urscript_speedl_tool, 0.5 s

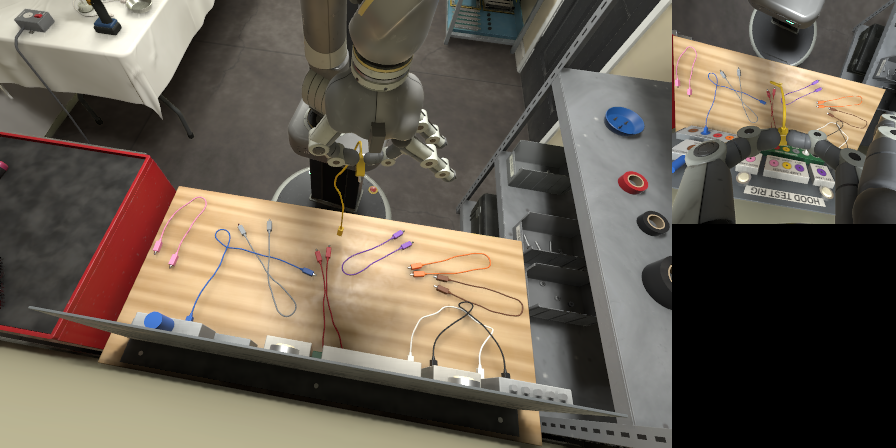R 53 407 318, 0 99 10, 100 0 1, 6, tips 0 -16 157, 30 122 159, 0 13 160, -30 126 155. Base. Camera 1666, 3 89 46, 100 -3 0

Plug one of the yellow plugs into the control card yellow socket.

speedl(in_tool([0.000, 0.000, 0.000, 0.00, 0.00, 0.00]), a=5)
rq_move(255)
set_thumb([0.000, 0.000, 0.000])
set_index([0.000, 0.000, 0.000])
set_middle([0.000, 0.000, 0.000])
set_ring([0.000, 0.000, 0.000])
set_base([0.000, 0.000, 0.000])
